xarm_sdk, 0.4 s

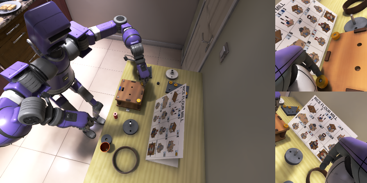R 459 -215 1162, 0 0 -100, 80 61 0, 28, tips 15 17 124, 15 76 125, 6 44 74, -10 40 66. L 494 249 974, 1 0 -100, -84 54 -1, 27, tips 15 -19 124, 15 -78 126, 6 -44 74, -10 -40 66. Base. Camera 771 -305 1786, -27 48 -83, 86 51 1
right.set_servo_cartesian([459.0, -215.3, 1162.4, -179.8, -0.1, 127.3])
right.set_gripper_position(247)
right.move_thumb(14.9, 17.2, 124.3)
right.move_index(15.2, 76.4, 125.3)
right.move_middle(6.3, 43.8, 73.9)
right.move_ring(-9.8, 40.4, 65.8)
left.set_servo_cartesian([494.1, 248.6, 974.3, -179.6, 0.1, -122.5])
left.set_gripper_position(236)
left.move_thumb(14.9, -19.3, 124.4)
left.move_index(15.0, -77.9, 126.0)
left.move_middle(6.3, -43.8, 74.3)
left.move_ring(-10.0, -40.4, 65.8)
base.move(0.0, 0.0, 0.0)

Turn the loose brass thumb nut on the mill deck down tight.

right.set_servo_cartesian([458.1, -215.2, 1162.7, -179.8, -0.1, 127.3])
right.move_thumb(15.0, 17.1, 124.3)
right.move_middle(6.3, 43.8, 73.6)
right.move_ring(-9.8, 40.4, 65.9)
left.set_servo_cartesian([482.5, 244.3, 974.0, -179.8, -0.1, -122.6])
left.set_gripper_position(105)
left.move_thumb(15.1, -18.6, 124.4)
left.move_index(16.0, -65.8, 123.8)
left.move_middle(6.3, -43.8, 74.4)
left.move_ring(-10.0, -40.4, 65.9)
